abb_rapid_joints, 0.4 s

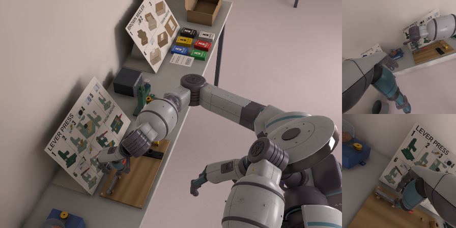R joints 115 40 -71 109 48 -98 75, 798 -127 75, 0 -2 -100, 96 -27 0, 23, tips 22 36 153, 30 78 155, 6 80 154. L joints 161 45 -63 141 110 -107 99, 392 88 346, 0 0 -100, -100 0 0, 119, tips 21 14 152, 30 -130 154, 6 -130 154. Torso joints 279. Base. Camera 497 734 1460, 4 -65 -76, -100 -6 -1
T_ROB_R: MoveAbsJ [114.8,40.2,-70.5,109.4,48.2,-97.9,75.2], vmax, fine, tool0;
T_ROB_R: g_MoveTo 22.6;
T_ROB_R: Set_thumb [21.6,36.2,153.2];
T_ROB_R: Set_index [29.6,78.5,154.6];
T_ROB_R: Set_middle [5.8,79.9,154.3];
T_ROB_L: MoveAbsJ [161.2,45.1,-63.0,141.5,109.7,-106.8,98.9], vmax, fine, tool0;
T_ROB_L: g_MoveTo 119.0;
T_ROB_L: Set_thumb [21.5,13.6,151.9];
T_ROB_L: Set_index [29.9,-129.6,153.6];
T_ROB_L: Set_middle [5.8,-130.2,154.5];
Set_torso [279.3];
Set_base [0.0,0.0,0.0];

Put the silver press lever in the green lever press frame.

T_ROB_R: MoveAbsJ [114.0,38.8,-71.6,108.9,46.6,-96.9,77.3], vmax, fine, tool0;
T_ROB_R: g_MoveTo 21.2;
T_ROB_R: Set_thumb [21.6,37.2,153.2];
T_ROB_R: Set_index [29.7,79.1,154.2];
T_ROB_R: Set_middle [5.8,78.9,154.3];
T_ROB_L: MoveAbsJ [161.3,45.3,-62.9,141.5,109.8,-106.8,98.9], vmax, fine, tool0;
